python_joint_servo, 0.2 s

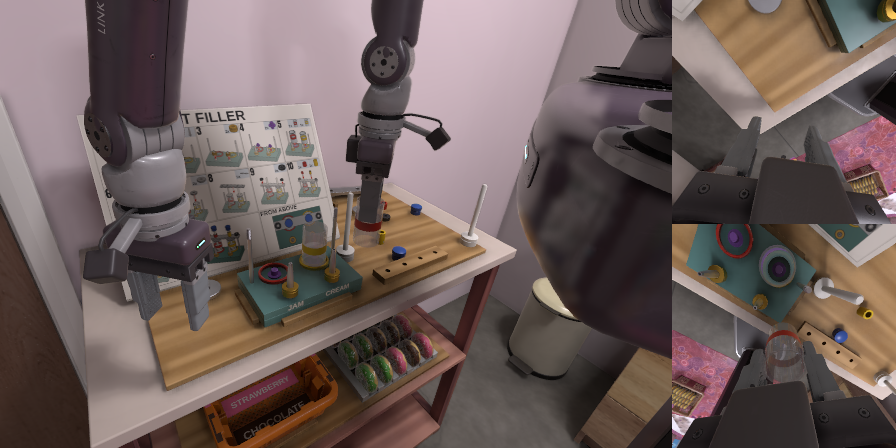R joints -15 43 18 119 2 1 -6, 353 -112 184, 0 0 -100, 32 -95 0, 46. L joints 0 46 43 71 0 20 -70, 465 190 125, 1 0 -100, -94 -34 -1, 54. Torso joints 889. Base. Camera 148 371 438, 42 -76 -49, -85 -52 7
right.servo_j([-0.255, 0.742, 0.309, 2.075, 0.029, 0.016, -0.102])
right.gripper.move(0.046)
left.servo_j([0.000, 0.807, 0.743, 1.232, -0.007, 0.351, -1.217])
left.gripper.move(0.054)
torso.move(0.889)
base.move(0.000, 0.000, 0.000)

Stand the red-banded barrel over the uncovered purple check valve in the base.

right.servo_j([-0.330, 0.761, 0.268, 1.999, -0.021, 0.114, 0.021])
right.gripper.move(0.042)
left.servo_j([0.001, 0.807, 0.743, 1.232, -0.004, 0.350, -1.221])
